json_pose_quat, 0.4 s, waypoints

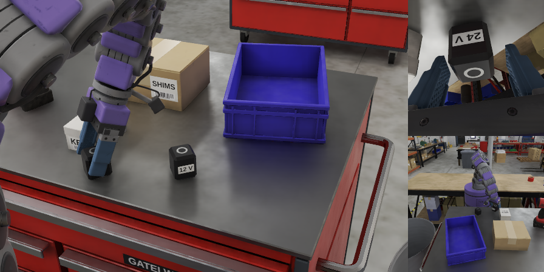R 490 13 38, -24 33 -91, -84 -55 2, 69. Camera -268 -290 578, 84 10 -53, 10 -99 -2
{"arm": {"position": [0.490, 0.013, 0.038], "rotation": [0.091, -0.860, 0.467, 0.187], "gripper": 0.069}}

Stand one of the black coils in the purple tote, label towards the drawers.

{"arm": {"position": [0.490, 0.014, 0.037], "rotation": [0.092, -0.860, 0.466, 0.187], "gripper": 0.029}}
